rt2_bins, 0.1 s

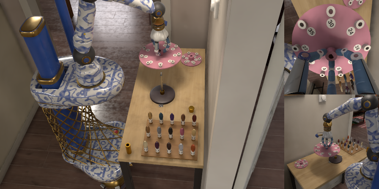R 431 128 1033, 1 1 -100, 72 -69 0, 26, tips 0 -22 146, 17 11 146, -18 10 146. Base. Camera 617 -1146 2070, -16 67 -73, 99 15 -9

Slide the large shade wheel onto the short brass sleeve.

0 130 112 135 128 129 120 235 128 128 128 128 128 128 128 128 128 128 128 128
